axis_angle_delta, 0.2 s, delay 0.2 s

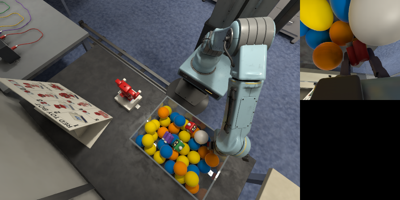R 507 308 78, -4 12 -99, -88 -47 -2, 36. Base. Camera 747 112 763, -32 -26 -91, -64 77 1

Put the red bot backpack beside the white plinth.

position: 0.2 -0.5 4.5; gripper: 0.0
base: 0.0 0.0 0.0
